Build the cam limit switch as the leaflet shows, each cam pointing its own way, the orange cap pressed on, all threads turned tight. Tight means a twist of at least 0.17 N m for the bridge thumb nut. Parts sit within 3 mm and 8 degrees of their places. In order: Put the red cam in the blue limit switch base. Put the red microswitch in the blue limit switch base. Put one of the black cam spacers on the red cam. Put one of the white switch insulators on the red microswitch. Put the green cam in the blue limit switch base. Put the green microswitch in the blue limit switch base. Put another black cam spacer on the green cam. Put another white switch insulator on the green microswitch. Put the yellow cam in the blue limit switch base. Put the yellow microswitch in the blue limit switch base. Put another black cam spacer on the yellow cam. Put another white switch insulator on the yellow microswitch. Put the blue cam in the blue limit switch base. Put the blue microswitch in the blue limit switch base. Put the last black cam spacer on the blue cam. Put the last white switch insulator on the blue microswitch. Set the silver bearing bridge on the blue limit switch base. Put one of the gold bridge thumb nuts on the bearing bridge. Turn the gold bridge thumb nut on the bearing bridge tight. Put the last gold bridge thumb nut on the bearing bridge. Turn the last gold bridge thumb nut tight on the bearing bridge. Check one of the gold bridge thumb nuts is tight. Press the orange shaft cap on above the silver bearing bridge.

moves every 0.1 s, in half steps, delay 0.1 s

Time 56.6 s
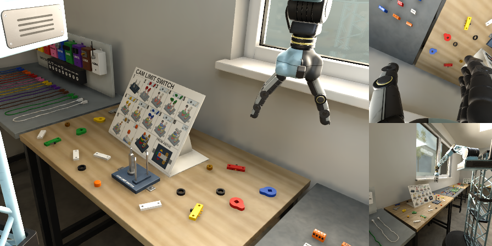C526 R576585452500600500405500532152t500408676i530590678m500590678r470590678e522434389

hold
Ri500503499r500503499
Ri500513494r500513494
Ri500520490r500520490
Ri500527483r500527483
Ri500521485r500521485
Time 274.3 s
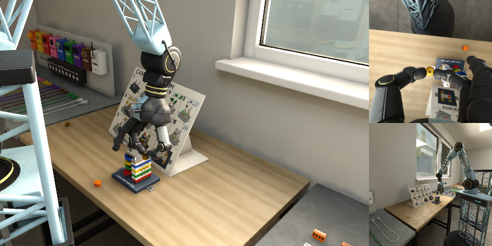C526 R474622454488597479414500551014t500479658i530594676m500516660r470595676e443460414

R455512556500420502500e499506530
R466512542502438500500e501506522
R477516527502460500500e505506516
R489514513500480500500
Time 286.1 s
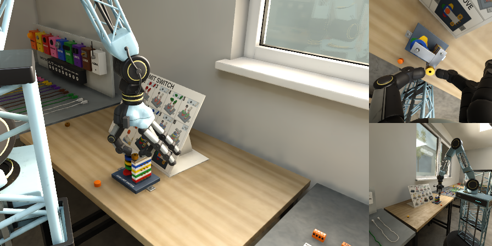C526 R467630464500600500600500499022t500476658i530625657m500521660r470624657e422459431

R500500500500390500500
R498500500502390500500
R496500500500392500500
R498500502500394500500
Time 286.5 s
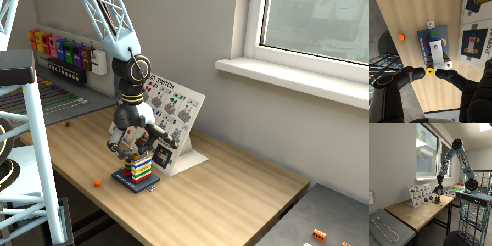C526 R467630464500600500572500569022t500476658i530625657m500521660r470624657e427459426

R498500502500394500500
R498500500500394500500
R498500498500392500500
R498500498500394500500
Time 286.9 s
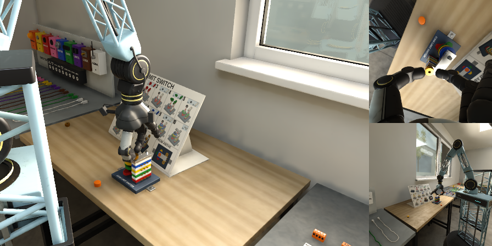C526 R467630464501600500506500600022t500476658i530625657m500521660r470624657e431458422

R498500498500394500500
R500500500500394500500
R500500500500392500500
R500500498500392500500
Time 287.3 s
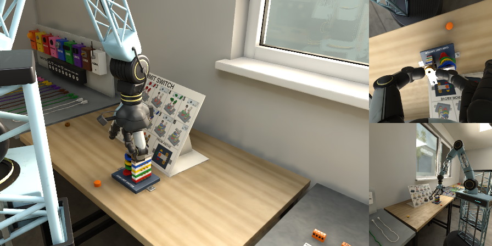C526 R467630464500600500436500577022t500476658i530625657m500521660r470624657e435459417

R498500498498394500500
R500500498498394500500e531504473
R500500498500394500500
R502500496500392502500
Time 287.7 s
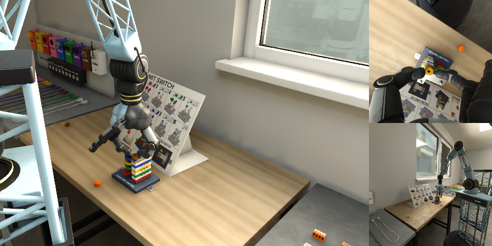C526 R467630463501600500401501513022t500476658i530625657m500521660r470624657e441459412

R500500498500390502500
R500500500500388500500
R502500498500388500500
R500500498500388500500t500504500m500497500
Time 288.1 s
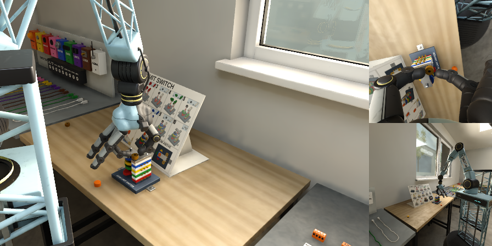C526 R467630463500600500420500440022t500476658i530625657m500521660r470624657e447461407

R502500500500390500500t500505500m500495500
R502500500500406500500t500505500m500495500
R500500500500444500500t500499500m500495500
Rt500500499m500499500
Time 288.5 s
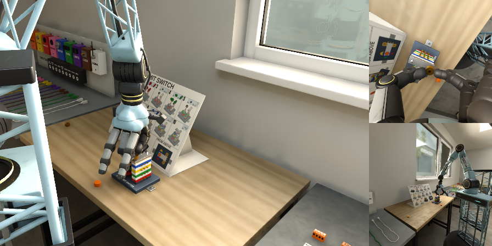C526 R467630463500600500471500404013t500479658i530625657m500516660r470624657e453463402

Rt500502498i500497502m500497498r500498502
Ri500494505r500497503
R500500500500504500500t500504498i500494505m500495497r500495504
R498500498500536500500i500495504m500494497r500493505
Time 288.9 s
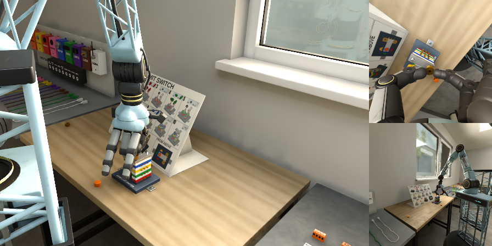C526 R467630463500600500472500404013t500479658i530621660m500516660r470622659e453463402

R498500498500578500500t500505498i500494505m500493497r500493506
R498500498500606500500i500493505r500495504
R498500500500614500500t500506497i500492505m500492496r500494505
R498500498500614500500i500492505r500492505
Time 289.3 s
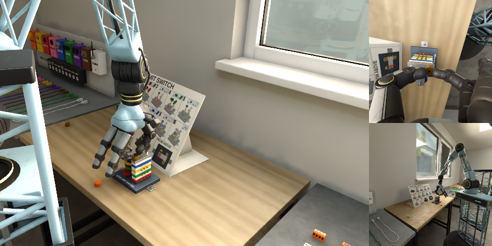C526 R467630463500600500427500432013t500479658i530613666m500515660r470615665e449461405

R498500498500614500500t500507497i500493504m500491496r500492505
R498500498500612500500i500495504m500490495r500493504
R498500498500610500500t500508496i500494504r500493504
R496500498500608500500t500510496i500494504m500488494r500493504
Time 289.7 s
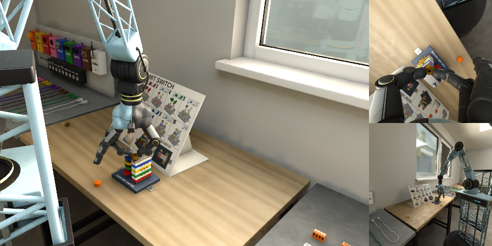C526 R467630463500600500401500512013t500479658i530605671m500515660r470605671e440459413

R496500498500608500500t500510495m500487493r500494503
R496500498500608500500i500496502r500494503
R496502498500610500500
R496502498500608500500i500497501r500496502
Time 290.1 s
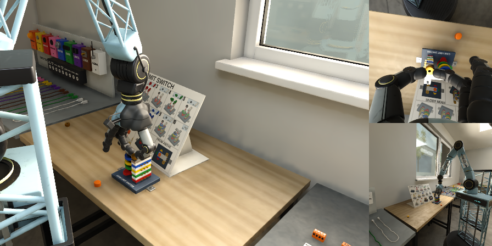C526 R467630464500600500436500577012t500479658i530599675m500515660r470598675e435459417

R496502498500608500500i500497501
R494502498500608500500i500497501
R494502498500608500500
R494502498500608500500
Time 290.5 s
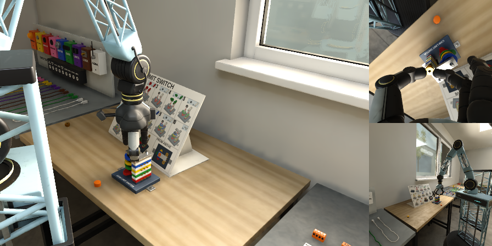C526 R467630464500600500506500600012t500480658i530596676m500515660r470595676e431458422

R494502498500608500500
R494502500500608500500e483500517
R494502500500608500500
R496502500500610500500
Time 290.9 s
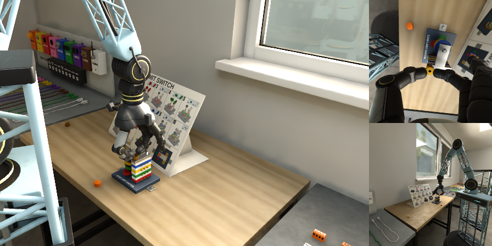C526 R467630464500600500572500569012t500480658i530595676m500516660r470595676e427458425

R496502500500610500500
R496502500500612502500
R496502500500612502500
R496502502500614500500
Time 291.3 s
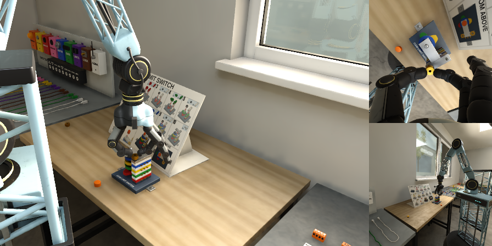C526 R468630463500600500600500499012t500480658i530595676m500516660r470595676e422459430

R496502500498614500500
R498502500498612500500
R498502500500612500500
R498502500500612500500
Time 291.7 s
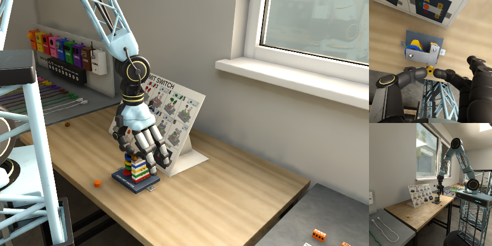C526 R467630463500600500570500429012t500481658i530595676m500516660r470595676e416460435

R498502500500614500500
R498502500500614500500
R498502498500612500500
R496502498500612502500e468512534
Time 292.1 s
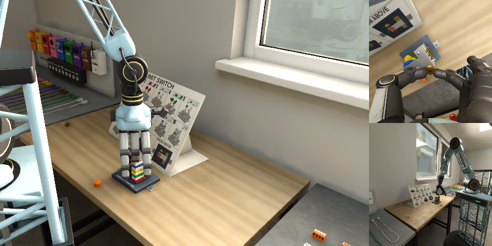C526 R467630463500600501499501400012t500480659i530595676m500516660r470595676e410462442

R496502498498612502500
R496502498498612500500
R496502500498612500500t500507496i500499500m500489495
R496502500500612500500t500503499i500499500m500496499e460522542
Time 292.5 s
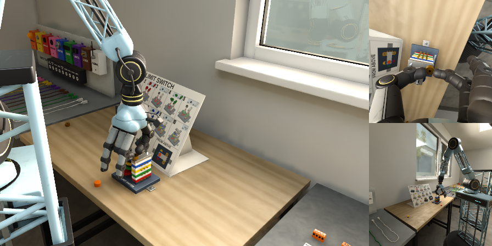C526 R467630463500600500429500430012t500480659i530595676m500515660r470595676e402465450

R496502500500608500500t500501500i500501500m500501500
R496502498500578500500t500499500i500501500
Rm500502500
R498502498500508502500t500499500m500502500
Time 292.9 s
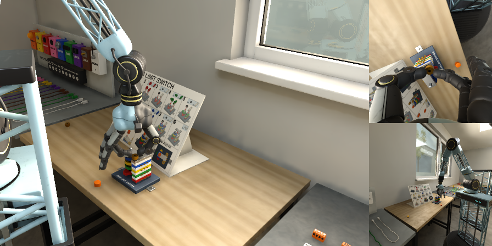C526 R467630463501600500403501477015t500478659i530596676m500516660r470595676e396469455

Rt500497500m500504500
Rt500496500m500504500
Rt500495500
R500500498500486500500t500498500i500505497m500502500r500505497
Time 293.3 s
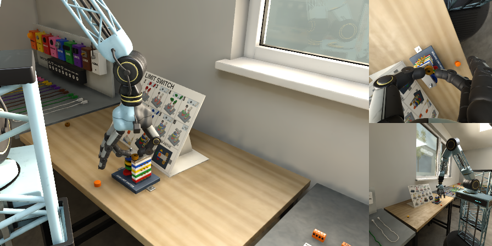C526 R466630463500600500403500477022t500475659i530596676m500520660r470595676e396469456

R500500500500448498500t500501500i500516491r500516491
R500500500500410498500i500520488r500520488
R502498498500390500500t500502499i500519488r500519488
R502498498500388500500i500514490r500514490
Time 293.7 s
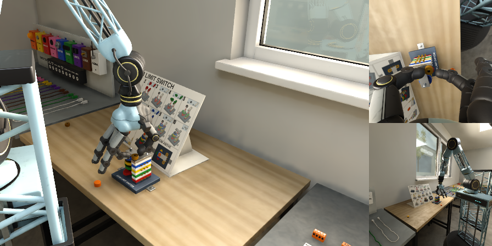C526 R466630463500600500427500432022t500475658i530615664m500521661r470615665e402466450

R502500500500388500500
R502500500500388500500i500504496r500505496
R502498500500388500500i500502498e540484458
R502498500500388500500
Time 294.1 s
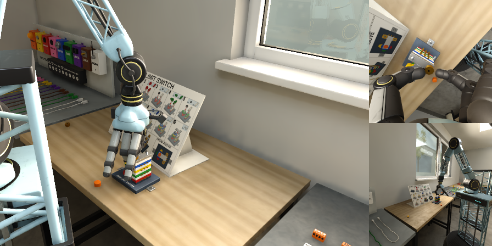C526 R467630463500600500497500400022t500476658i530623658m500521661r470624657e410462442

R502498500500388500500
R500500502500388500500i500501499
R502500502502388500500
R502500500502390500500r500500499
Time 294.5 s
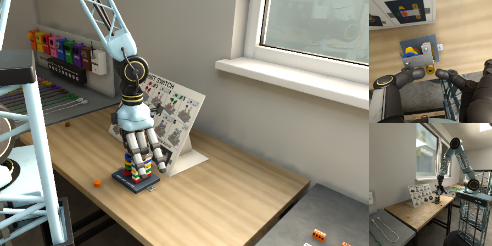C526 R467630463500600500569500427022t500476658i530624657m500521661r470624657e416460436

R500500502500390500500
R500500504500388500500r500502498
R500500502500388500500
R500500500500388500500
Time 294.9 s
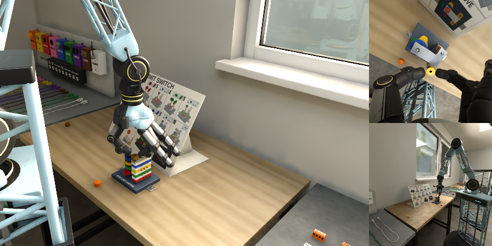C526 R467630464500600500600500497022t500476658i530625657m500521661r470622659e422459431

R498500500500388500500
R498500502500388500500
R498500500500390500500
R498500500500390500500
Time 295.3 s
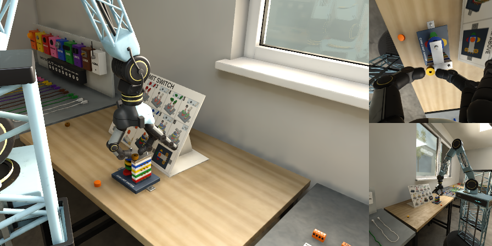C526 R467630464501600500579500561022t500476658i530625657m500521661r470623658e425459428

R498500500500388500500
R500498500500388502500e529500471
R500500500500392502500
R498500500500394500500
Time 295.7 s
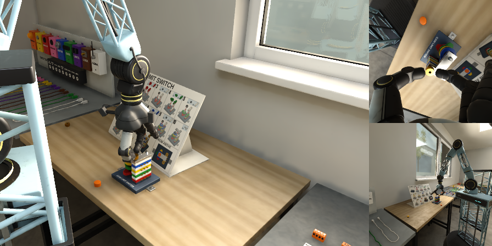C526 R467630464500600500504500600022t500476658i530625657m500521661r470623658e431459421

R496500500500394500500
R498500498500392500500
R500500498500392500500
R500500498500394500500
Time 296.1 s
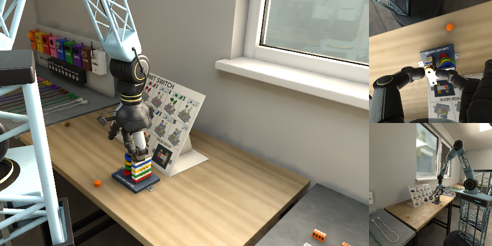C526 R466630464500600500435500576022t500476658i530625657m500521661r470623658e436459417

R498500498500394500500
R500500498500394500500e531504471
R500500498500392500500
R500500498500392500500
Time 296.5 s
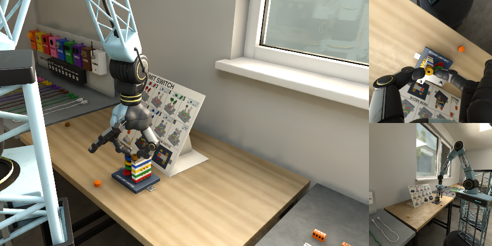C526 R466630463500600500402500521022t500476658i530625657m500521661r470623658e439459414

R500500498500390500500
R500500498500390500500
R502500498500388500500m500499499r500501499
R500500498500388500500t500504500m500496499
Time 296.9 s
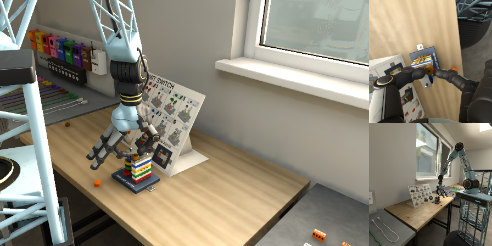C526 R466630463500600500421500438021t500476658i530625657m500521660r470623658e447461407

R502500500500388500500t500500501m500495500
R502500500500408500500t500499500m500495500r500502498
R500500500500450500500t500499500m500495500
R500500500500484500500t500501499m500499499
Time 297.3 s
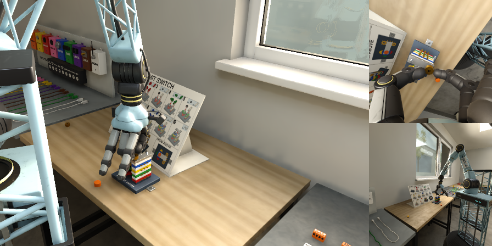C526 R467630463500600500471500404016t500476658i530625657m500515660r470622660e453463402

Rt500505498i500497503m500496497r500501499
Rt500508497i500493506m500491495r500497502
R500500500500508500500t500509496i500493506m500488494r500494505
R498500500500540500500t500509496i500492506r500493506
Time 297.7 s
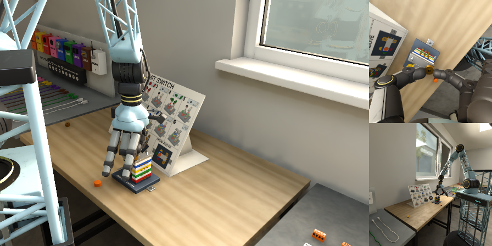C526 R467630463500600500471500404014t500478658i530619662m500515660r470616665e453463402

R498500500500580500500t500509496i500492506m500487493r500495504
R498500500500606500500i500492506r500495503
R498500500500614500500i500492505r500496503
R498500500500614500500i500492505
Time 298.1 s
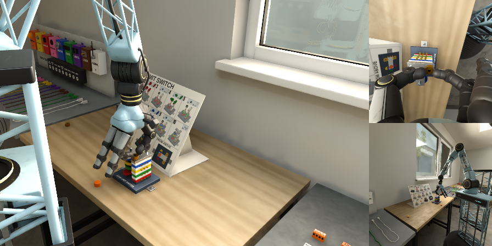C526 R466630463500600500419501441014t500478658i530610668m500515660r470607671e447461407

R498500500500612500500i500492505r500501499
R498500500500612502500i500492505
R498500498500610502500
R498500498500608500500
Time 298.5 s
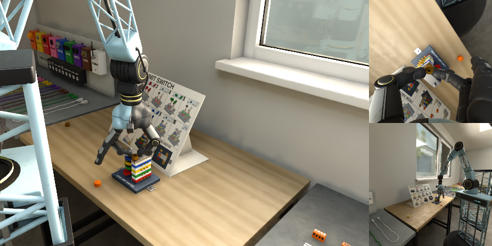C526 R466630464500600501401500515013t500478658i530600674m500515660r470604673e441459413

R498500498498608500500
R498500500500608500500
R498500500500608502500
R498500500500606500500
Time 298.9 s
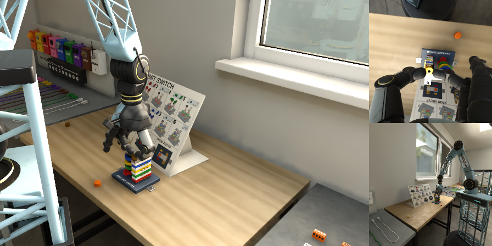C526 R467630464500600500438500578012t500478658i530599675m500514660r470603673e435459418

R498500500500608500500
R498500500500610500500
R498500498500612500500
R498500498500612500500e483500519
